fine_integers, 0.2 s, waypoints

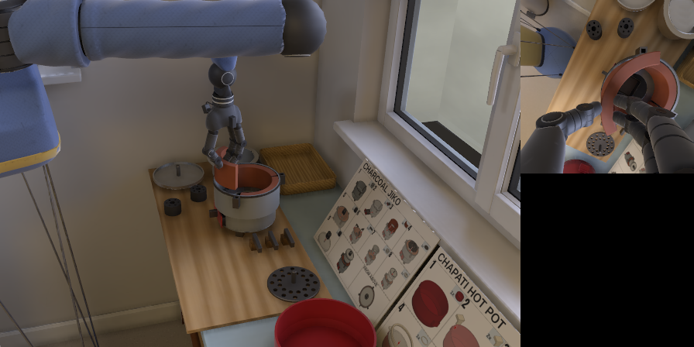R 633 -88 1028, -1 0 -100, 99 15 -1, 16, tips 0 -20 176, 15 18 178, -15 19 178. Camera -96 -1410 1847, 47 73 -50, 84 -54 1
63254,-8788,102826,-20419,-23853,122,1564,0,-1959,17586,1517,1838,17836,-1517,1872,17830

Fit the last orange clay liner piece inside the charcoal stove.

63374,-8748,102690,-20428,-23850,-608,72,0,545,16365,1517,-91,16937,-1517,-336,16921
